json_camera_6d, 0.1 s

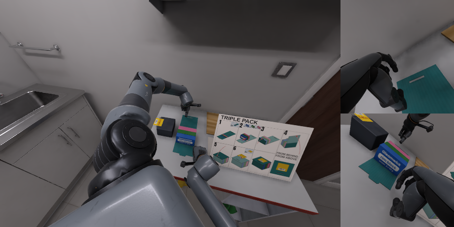R 140 256 639, -2 69 72, 21 -70 68, 12, tips 18 27 107, 26 66 109, 6 44 75, -13 40 67. L 128 -2 928, -1 78 63, -8 62 -78, 28, tips 17 -16 108, 27 -77 109, 6 -44 75, -13 -40 67. Base. Head 57 43. Camera 672, 0 -73 -68
{"right": {"position": [0.140, 0.256, 0.639], "rotation": [-0.978, -0.161, 0.130, 0.206, -0.702, 0.681], "gripper": 0.012, "thumb": [0.018, 0.027, 0.107], "index": [0.026, 0.066, 0.109], "middle": [0.006, 0.044, 0.075], "ring": [-0.013, 0.040, 0.067]}, "left": {"position": [0.128, -0.002, 0.928], "rotation": [0.997, 0.056, -0.057, -0.080, 0.624, -0.777], "gripper": 0.028, "thumb": [0.017, -0.016, 0.108], "index": [0.027, -0.077, 0.109], "middle": [0.006, -0.044, 0.075], "ring": [-0.013, -0.040, 0.067]}, "base": [0.000, 0.000, 0.000], "head": [0.990, 0.746]}

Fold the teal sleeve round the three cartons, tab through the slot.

{"right": {"position": [0.098, 0.243, 0.665], "rotation": [-0.993, -0.092, 0.075, 0.119, -0.732, 0.671], "gripper": 0.012, "thumb": [0.017, 0.026, 0.108], "index": [0.026, 0.067, 0.109], "middle": [0.006, 0.044, 0.075], "ring": [-0.013, 0.041, 0.067]}, "left": {"position": [0.128, -0.002, 0.928], "rotation": [0.997, 0.056, -0.057, -0.080, 0.624, -0.778], "gripper": 0.028, "thumb": [0.017, -0.016, 0.108], "index": [0.027, -0.077, 0.108], "middle": [0.006, -0.044, 0.075], "ring": [-0.013, -0.040, 0.067]}, "base": [0.000, 0.000, 0.000], "head": [0.989, 0.745]}
